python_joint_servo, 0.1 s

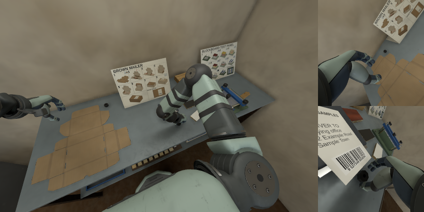R joints 106 16 30 112 71 9 84, 399 -300 37, 0 -1 -100, 10 -100 1, 45, tips 13 10 105, 20 68 105, 5 68 105, -8 34 56. L joints 161 47 36 118 50 -10 -34, 484 244 349, 1 0 -100, -99 17 -1, 36, tips 12 -15 104, 20 -63 105, 6 -63 105, -8 -34 55. Torso joints 821. Base. Head -23 53. Camera 123 -28 697, 56 -24 -80, -39 -92 0
right.servo_j([1.845, 0.280, 0.525, 1.958, 1.232, 0.154, 1.471])
right.gripper.move(0.045)
right.move_thumb(0.013, 0.010, 0.105)
right.move_index(0.020, 0.068, 0.105)
right.move_middle(0.005, 0.068, 0.105)
right.move_ring(-0.008, 0.034, 0.056)
left.servo_j([2.807, 0.815, 0.631, 2.066, 0.877, -0.175, -0.590])
left.gripper.move(0.036)
left.move_thumb(0.012, -0.015, 0.104)
left.move_index(0.020, -0.063, 0.105)
left.move_middle(0.006, -0.063, 0.105)
left.move_ring(-0.008, -0.034, 0.055)
torso.move(0.821)
base.move(0.000, 0.000, 0.000)
head.move(-0.398, 0.919)

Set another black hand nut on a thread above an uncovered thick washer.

right.servo_j([1.820, 0.240, 0.479, 1.928, 1.173, 0.162, 1.474])
right.move_middle(0.005, 0.069, 0.105)
left.servo_j([2.810, 0.814, 0.632, 2.066, 0.878, -0.178, -0.588])
left.gripper.move(0.035)
left.move_middle(0.006, -0.064, 0.105)
torso.move(0.820)
